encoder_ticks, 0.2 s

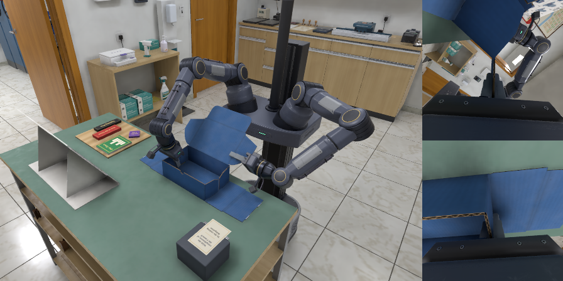R joints -7 72 -5 51 -13 77 13, 573 -130 19, -31 0 -95, 0 -100 0, 3. L joints 49 70 38 92 30 62 -7, 467 96 111, 0 -100 0, 62 0 79, 3. Torso joints 577. Base. Camera 1247 635 770, -65 -55 -53, -65 76 0
1970,2869,1996,2631,1897,2927,2201,3,2601,2844,2485,3090,2386,2755,1971,3,577,0,0,2048

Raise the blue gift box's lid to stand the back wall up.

1972,2885,1997,2616,1898,2948,2196,1,2609,2850,2494,3093,2374,2745,1929,41,577,0,0,2048
